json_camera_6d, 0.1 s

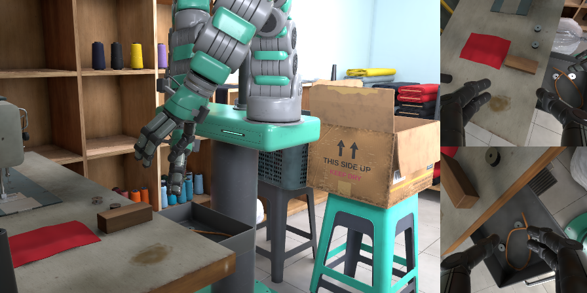R -112 106 1004, -13 97 -20, -15 18 97, 40, tips 0 -29 145, 12 28 147, -12 28 147. L -116 18 785, -50 82 28, 50 0 87, 69, tips 0 43 146, 12 -43 147, -12 -43 147. Camera 1056, 1 -97 -22
{"right": {"position": [-0.112, 0.106, 1.004], "rotation": [-0.980, -0.152, -0.126, -0.153, 0.177, 0.972], "gripper": 0.040, "thumb": [0.000, -0.029, 0.145], "index": [0.012, 0.028, 0.147], "middle": [-0.012, 0.028, 0.147]}, "left": {"position": [-0.116, 0.018, 0.785], "rotation": [-0.709, -0.573, 0.410, 0.499, 0.002, 0.867], "gripper": 0.069, "thumb": [0.000, 0.043, 0.146], "index": [0.012, -0.043, 0.147], "middle": [-0.012, -0.043, 0.147]}}

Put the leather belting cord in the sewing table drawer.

{"right": {"position": [-0.110, 0.058, 0.998], "rotation": [-0.959, -0.164, -0.232, -0.260, 0.182, 0.948], "gripper": 0.050, "thumb": [0.000, -0.034, 0.145], "index": [0.012, 0.033, 0.147], "middle": [-0.012, 0.033, 0.147]}, "left": {"position": [-0.116, 0.018, 0.785], "rotation": [-0.710, -0.573, 0.410, 0.499, 0.003, 0.867], "gripper": 0.070, "thumb": [0.000, 0.044, 0.146], "index": [0.012, -0.043, 0.147], "middle": [-0.012, -0.043, 0.147]}}
